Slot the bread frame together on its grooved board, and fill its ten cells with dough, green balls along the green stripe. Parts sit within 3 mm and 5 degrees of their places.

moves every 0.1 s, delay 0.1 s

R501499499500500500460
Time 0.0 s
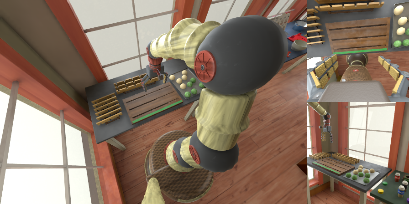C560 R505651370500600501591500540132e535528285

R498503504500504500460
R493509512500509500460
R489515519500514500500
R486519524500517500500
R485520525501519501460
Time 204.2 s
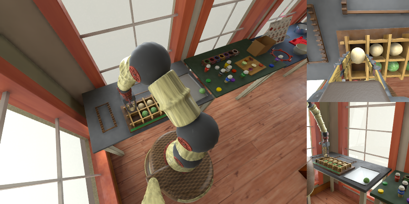C560 R459703356500600501590499544051e503551308

hold
hold
hold
hold
hold
R503497500
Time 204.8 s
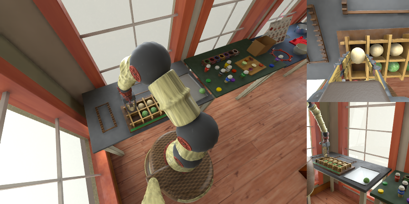C560 R459703356500600500590500544051e503551308

hold
hold
hold
R501504500
R501509500
R502511500
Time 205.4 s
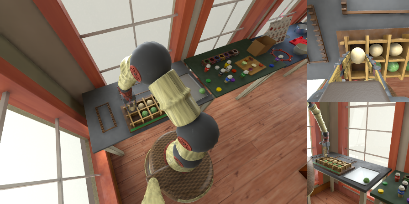C560 R459704357500600500590500544051e502553309

R501509501501500500507
R502505500
hold
R501498499500500501500
hold
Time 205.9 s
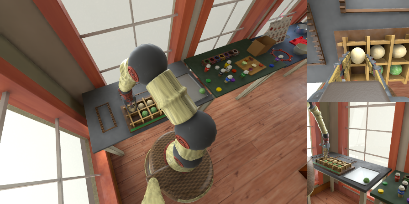C560 R459708357500600501590499544055e501554310

hold
hold
hold
R511490503500500500510
R522482507
R538483512
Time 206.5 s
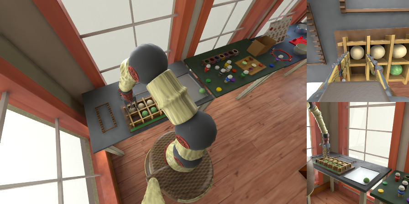C560 R462706358500600501590500544058e505552310

R550492515
R556499517
R556500519
R556500518
R556499518
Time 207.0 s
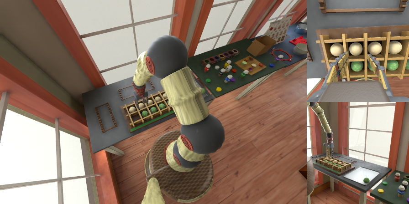C560 R485704366499600500590501544068e517549313

R557499518
R557499518
R557499518
R557499518
R557500519
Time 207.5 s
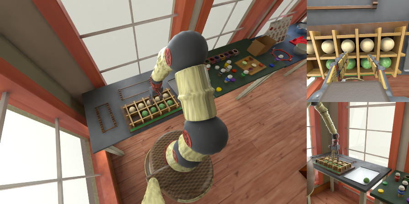C560 R513704375499600500590501544068e530549317

R556500519
R556500519
R556499518
R556499518
R556499518
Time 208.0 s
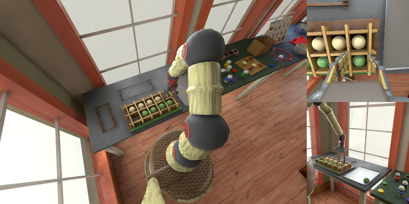C560 R540704385499600500590501544068e543551323

R556500519
R556500519
R556499519
R556499518
R556499518
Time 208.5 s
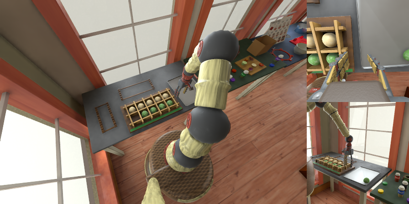C560 R568705394499600500590501544068e556556329

R555500518
R555499519
R555500518
R555499519
R555499518
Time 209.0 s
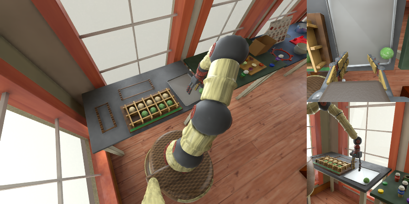C560 R596705404499600500590501544068e570564335

R554499517
R551499516
R541499513501500500500
R530498509
R515498504
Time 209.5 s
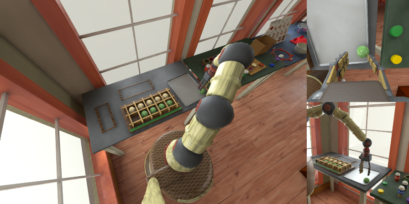C560 R619706412499600500590501544068e581572339

hold
R499498499500500499500
hold
hold
R501507498
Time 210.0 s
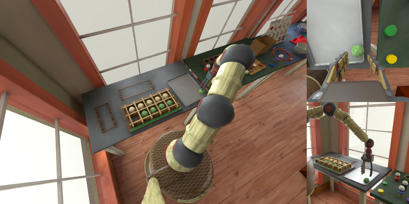C560 R622706413499600500590500544068e582573339

R501517498
R501526497
R501528499500500499500
R500524498
R499519498500500500483
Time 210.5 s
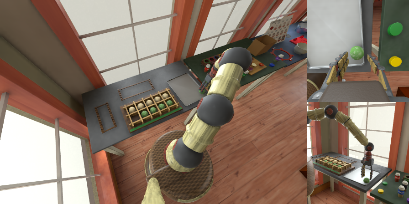C560 R623717413500600500590500544068e584580343

R499510499501500500500
R499505498
hold
hold
hold
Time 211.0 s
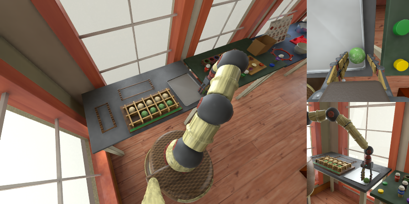C560 R623721413500600500590500544059e585582344

hold
hold
hold
hold
R500485499
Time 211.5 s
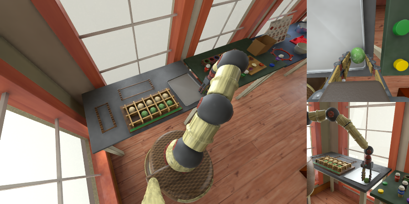C560 R623721413500600500590500544051e585582344

R498470498
R492453496
R481450490
R468458484
R456473478
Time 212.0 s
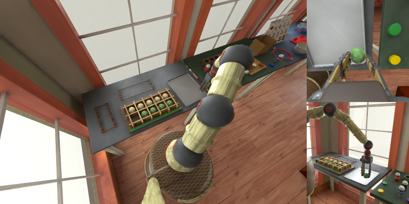C560 R618705411500600501590499544051e578568336

R448488475
R447495475
R446500474
R447500473
R447499474
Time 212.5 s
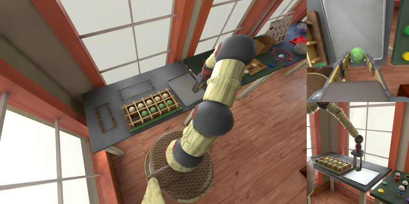C560 R593701399501600501590499544051e565557328

R447499474
R446499474
R446499473
R446499474
R447499474
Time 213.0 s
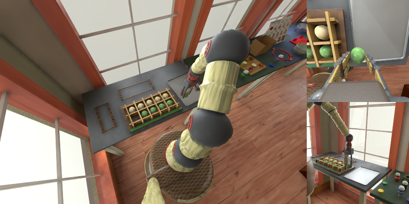C560 R567701386501600501590499544051e552550320

R447499474
R447499474
R446500474
R447499475
R447499474
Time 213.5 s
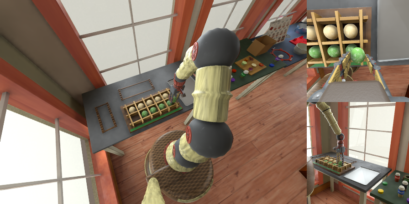C560 R541702374501600501590499544051e540546313

R447499474
R447500474
R447500475
R447499475
R447499475499500501500
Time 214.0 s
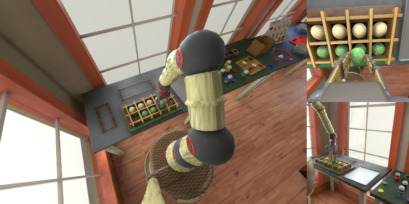C560 R515702361501600501590499544051e529544307

R447500475
R447500476
R447499475500500501500
R447499475
R448499476
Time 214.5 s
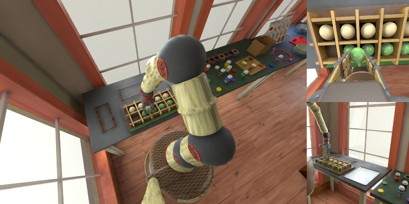C560 R489703348501600501590498544051e517544301

R451500477
R460499482
R471499487
R485498493
hold
